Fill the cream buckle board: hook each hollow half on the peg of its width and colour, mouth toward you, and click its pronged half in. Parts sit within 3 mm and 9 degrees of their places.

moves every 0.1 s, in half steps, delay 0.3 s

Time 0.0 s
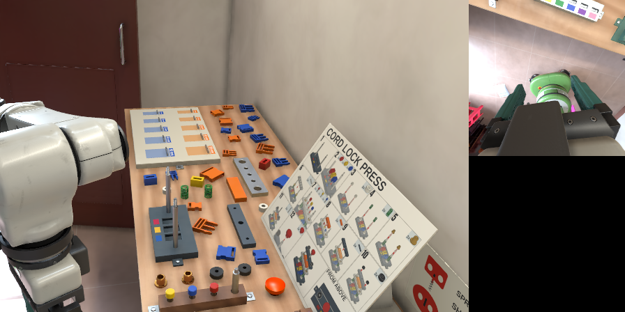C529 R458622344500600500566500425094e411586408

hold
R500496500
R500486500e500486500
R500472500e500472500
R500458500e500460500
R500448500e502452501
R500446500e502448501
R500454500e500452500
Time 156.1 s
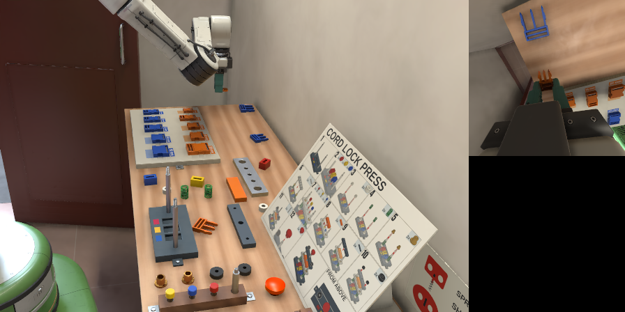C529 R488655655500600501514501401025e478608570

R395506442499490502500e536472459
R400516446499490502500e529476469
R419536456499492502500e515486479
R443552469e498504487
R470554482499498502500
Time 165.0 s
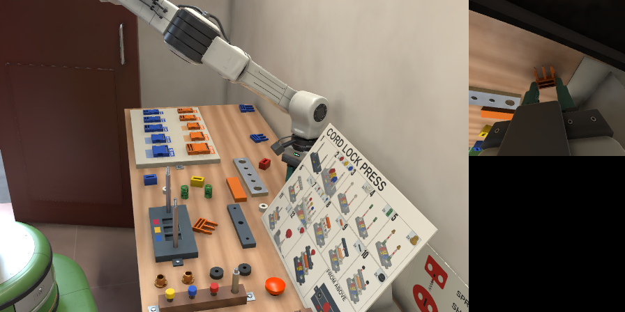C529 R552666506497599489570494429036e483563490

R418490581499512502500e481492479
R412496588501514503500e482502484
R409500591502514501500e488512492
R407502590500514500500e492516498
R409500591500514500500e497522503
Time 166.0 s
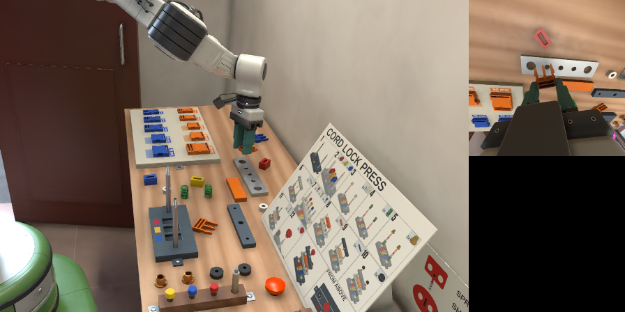C529 R513658545494599490554494416036e477562484

R409500591500514500500e517552545
R409500591500514500500e519556554
R409500591501514503500e516562562
R409500591501514503500e513566571
R409500591500514500500
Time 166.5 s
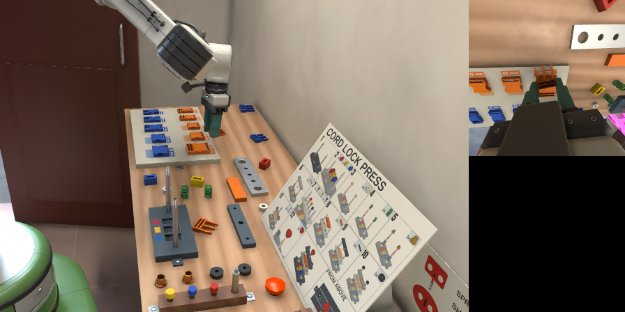C529 R487658572494599490542494409036e481578496

R411502590500514500500
R421512578500512500500
R436524564502510501500
R460536540502506501500
R481538519
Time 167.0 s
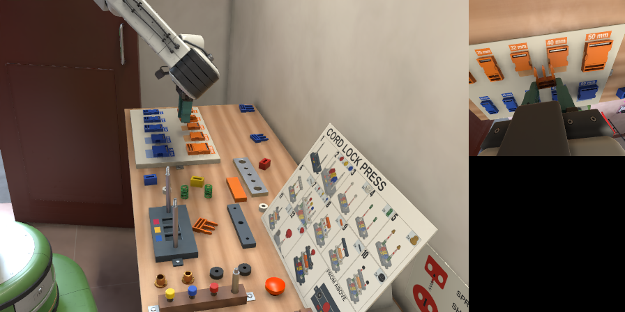C529 R464659596492599491530494405036e483596517

R494526506500502500500
R497510501
hold
hold
hold
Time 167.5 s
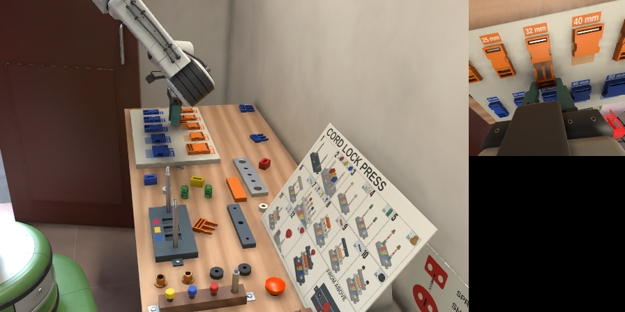C529 R458666601491599492527494404036e480602523

R500512500
R501524503
R511522505500502500500
R523510507
R529502507
R531502508e513488506
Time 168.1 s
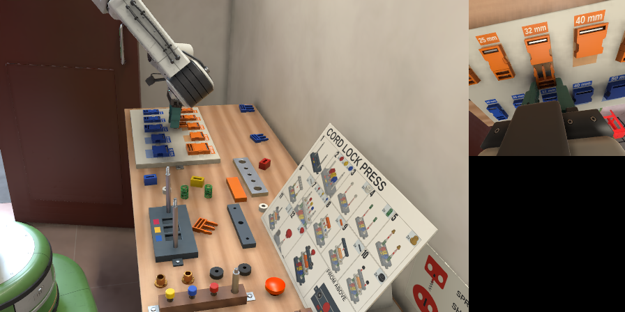C529 R458670602491599492527494404036e479603523

R527502506
R522502505
R504502501
R494502498
hold
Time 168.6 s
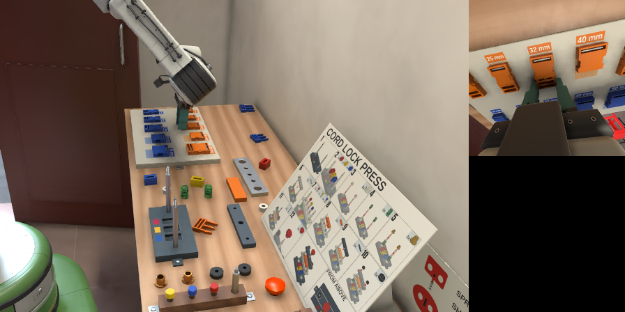C529 R465670603491599491526494404036e482601524

R494502498
hold
hold
R498500499500500500510
R500500500
hold
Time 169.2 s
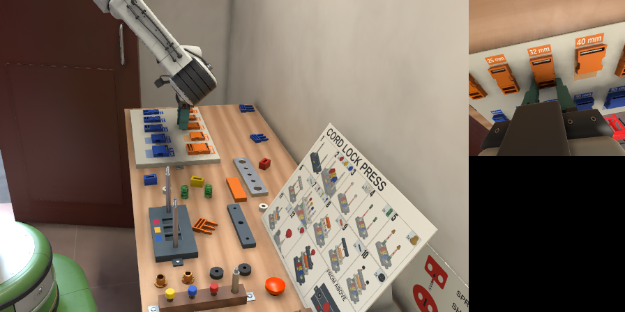C529 R465670603492599492526494404036e481601524

hold
hold
hold
R502498501
hold
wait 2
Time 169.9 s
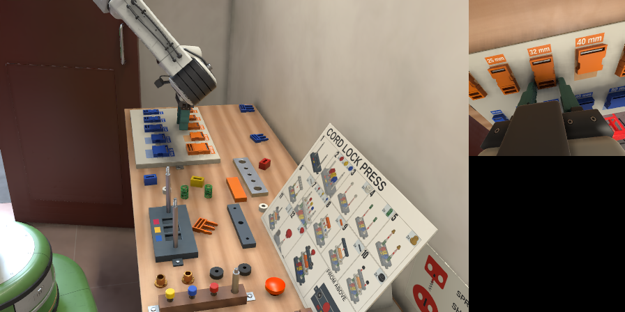C529 R465670603492599492526494404046e481601524

R498476499500500500516
R499454496
R505454472499504502500
R513466445499508504500
R517480413500510506500
R522492390500514506500
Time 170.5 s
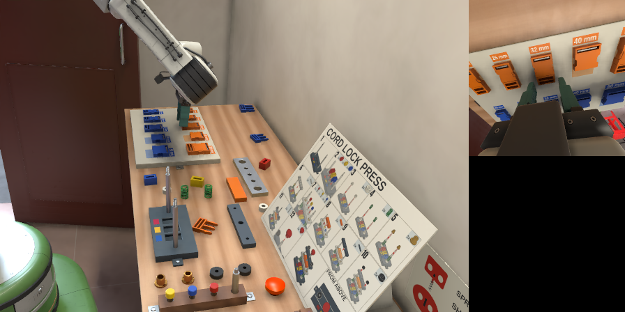C529 R465665603492599492526494404046e482600523

R522500377500516506500e455444377
R522500375500516506500
R525500374500516506500
R525498374500518506500
R524500376500518506500
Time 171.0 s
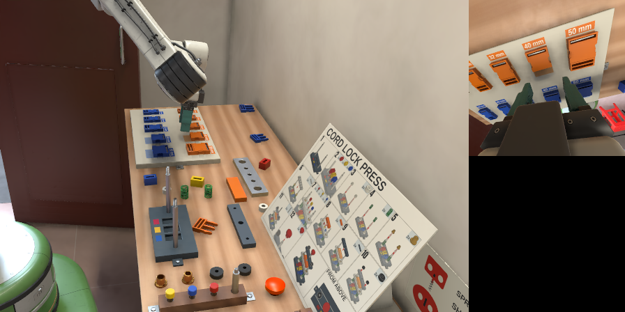C529 R470661576486599494515496401062e472587493

R524500376500516506500
R524500376500516506500
R524498376500516506500
R526498376503516505500
R526498376503516505500e451446468
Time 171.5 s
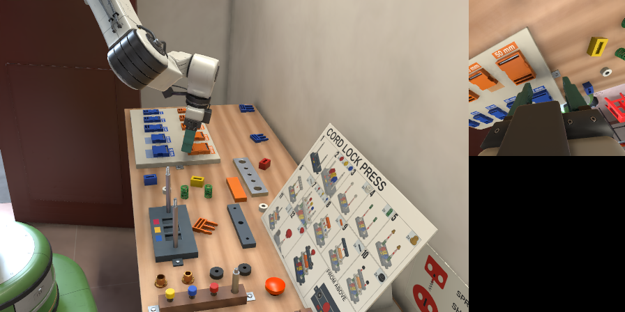C529 R476661543480598497499497400062e453570471

R524500376502518507500e460450475
R526498376501518504500
R526498376501516504500
R526498378503516505500
R524500382503516505500
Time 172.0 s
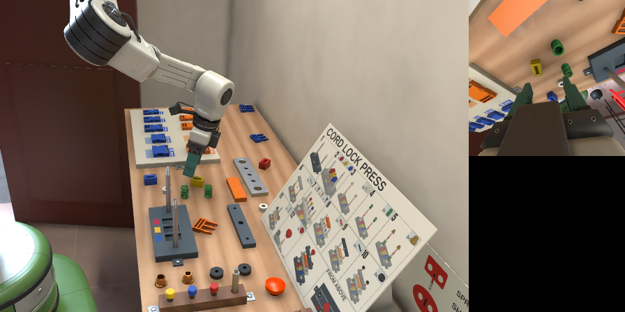C529 R483661510474597503484499401062e440557463

R522500390503516505500
R516498415501512504500
R511498445499506502500e510494501
R506500473499502502500e506496502
Re504500501
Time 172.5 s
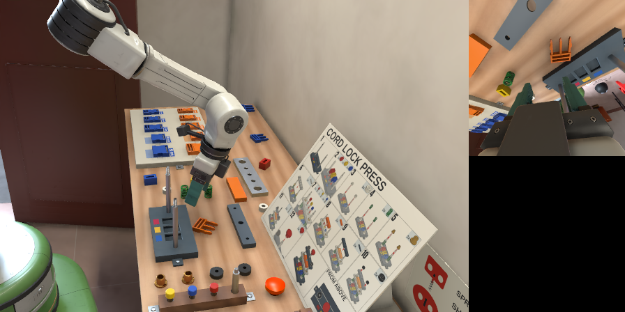C529 R489660479471595510469500405062e436555462

R501500498
hold
hold
hold
R499512504500502500460
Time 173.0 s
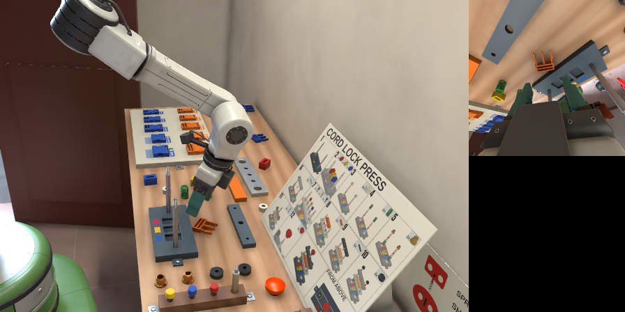C529 R490660474470595510468500405062e438554462

R500526506500502500460
R502534507500502500460
R503532503500502500460
R499530502500502500461
R499526502
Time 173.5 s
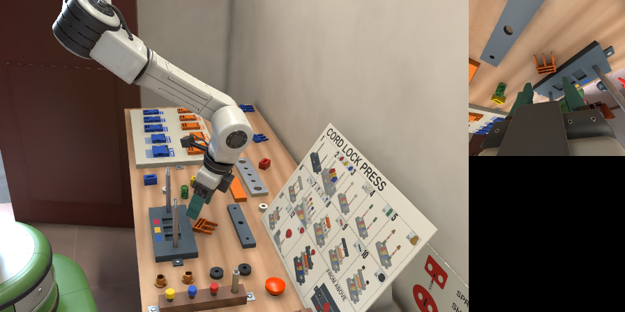C529 R490665475470595510467500406050e439558463

R499516502
R500506500
hold
hold
hold
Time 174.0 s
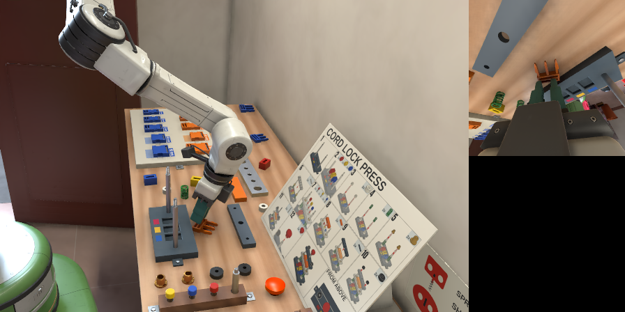C529 R490670475470595511466500406011e440562464

hold
R500500500
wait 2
R500500500
R500502500
R500506500
R500506500
R500504500
R500504500
R500506500
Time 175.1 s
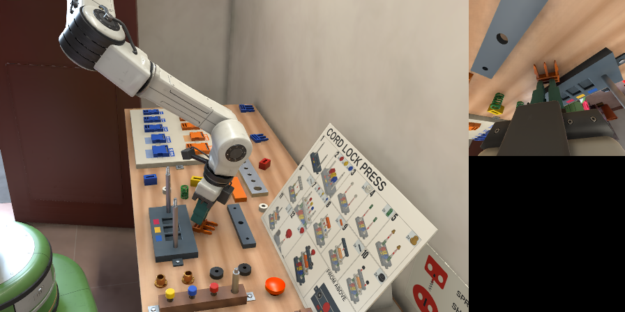C529 R490671475470595511466500406011e440563464

R500500500
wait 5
R499502502
R501504503
R510504501
R518502497
R522504496
R522504496
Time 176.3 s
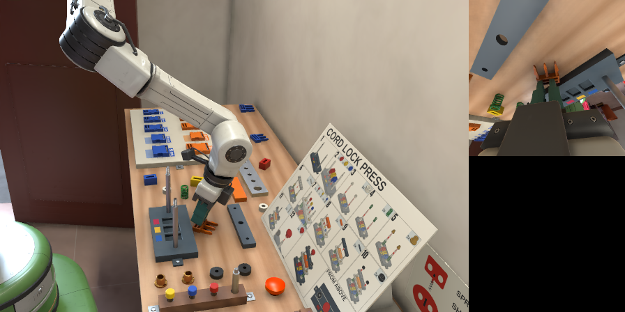C529 R490672475470595511466500406011e440563464

R522504496
R520502496499500497540
R511494497497500495540
R503486497496500492540
R498482493495500488540
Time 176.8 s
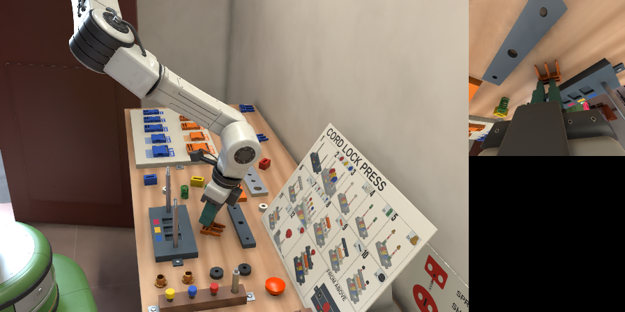C529 R496671474470595511466500406011e445564466

R498484493495500484540
R497490495495500488536
R499494497498500493500
hold
hold
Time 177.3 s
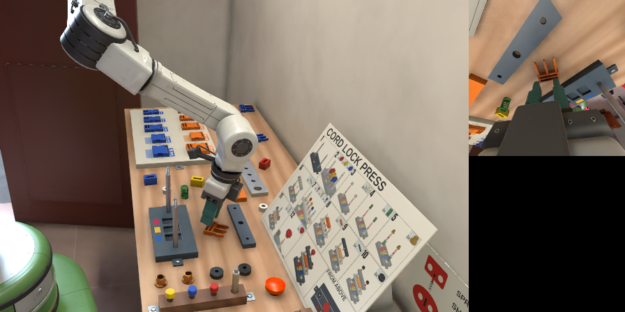C529 R496668473480598507466500406035e438561463

hold
R499514497500494500500
R498526493500490500500
R497530495
R499524497500498500478e509510505
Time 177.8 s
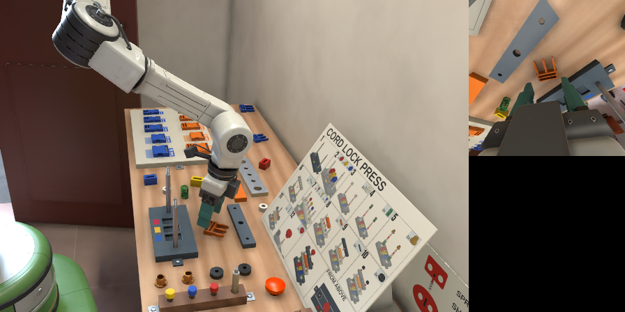C529 R496668473481598507466500406057e437562463

R500516500
R502506501
R500502500
hold
hold
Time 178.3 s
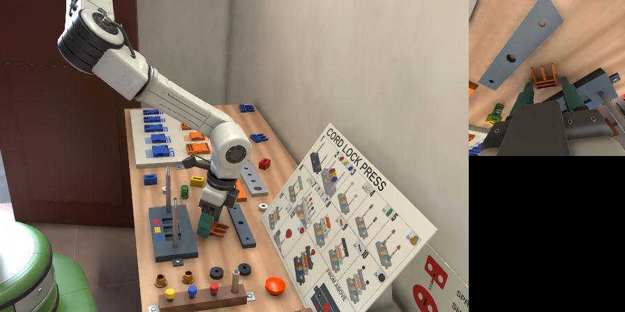C529 R496674472481598506470500404057e439564464

hold
hold
R500476500
R499450502
R496432511500498500500
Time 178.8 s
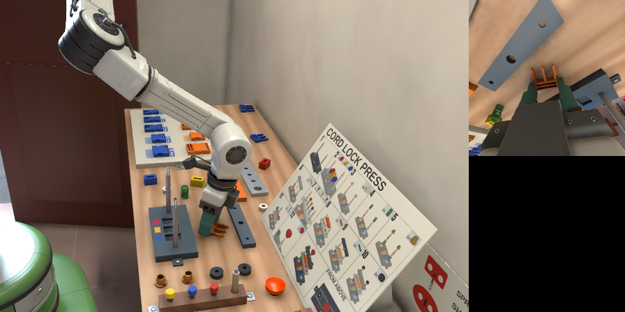C529 R496674472481598506470500404043e439564465

R492432525500496500500
R481450553500492500500e490460491
R472470583502488501500
R465488604502486501500
R462496614500484500500
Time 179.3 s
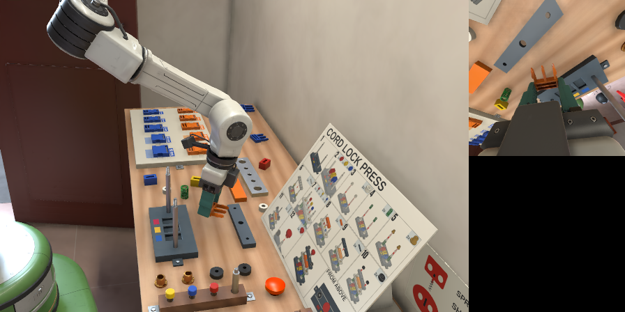C529 R494660477481598505473500404043e435554462

R463500618500482500500
R463500618499482502500
R462502620501482503500e534526513
R460502620502484501500e541530517
R461500618500484500500e545540523
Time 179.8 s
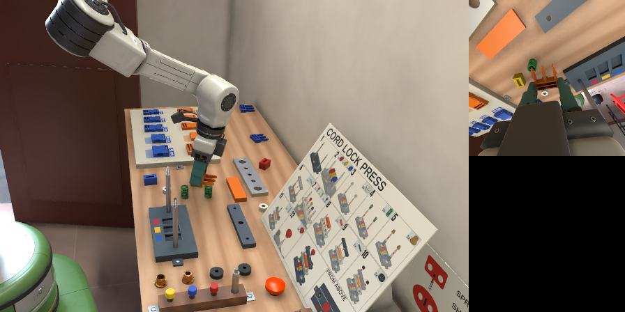C529 R486658504481598502486499401043e435555462

R461500618500482500500e550548528
R463500618502482501500e558552537
R463500618502482501500
R463500618500484500500
R463500618500484500500
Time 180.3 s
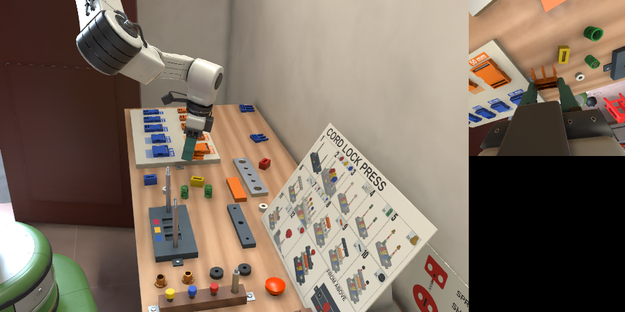C529 R475659539480598499504500400043e450568469

R463498618500482500500
R464500616500482500500
R466512602502486501500
R472526581502488501500
R484536550
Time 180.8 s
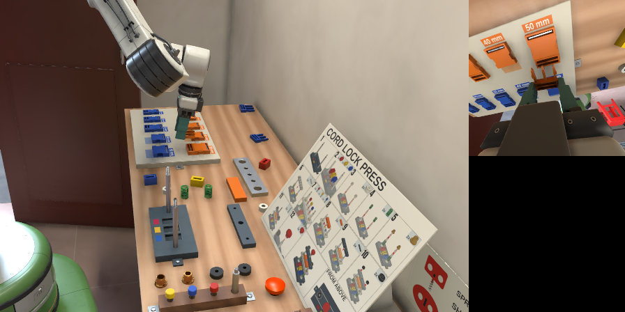C529 R467658567480598496518500402043e465581483

R493538523
R498524506
R499510502
R500502500500498500500
hold
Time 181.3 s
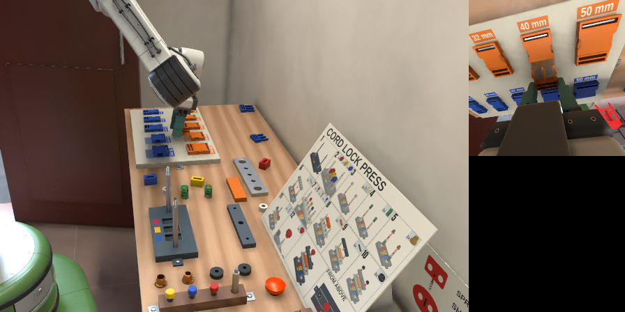C529 R462666582480598495525500403043e473594500

hold
R501512498500496500500
R503524497500494500500
R515520500
R525508506
